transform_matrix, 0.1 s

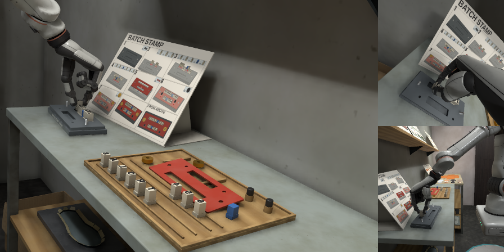R 528 199 62, 0 -1 -100, 100 -2 0, 0, tips 30 49 177, 29 83 178, 7 58 91, -14 54 83, -30 53 77. Base. Camera 15 -1037 388, 58 76 -27, 81 -58 12
matrix: 0.019 1.000 0.002 0.528 1.000 -0.019 -0.007 0.199 -0.007 0.002 -1.000 0.062; gripper: 0.000; thumb: 0.030 0.049 0.177; index: 0.029 0.083 0.178; middle: 0.007 0.058 0.091; ring: -0.014 0.054 0.083; little: -0.030 0.053 0.077
base: 0.000 0.000 0.000

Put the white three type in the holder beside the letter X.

matrix: 0.019 1.000 0.002 0.530 1.000 -0.019 -0.005 0.199 -0.005 0.002 -1.000 0.058; thumb: 0.030 0.055 0.176; index: 0.029 0.078 0.177; little: -0.029 0.053 0.078
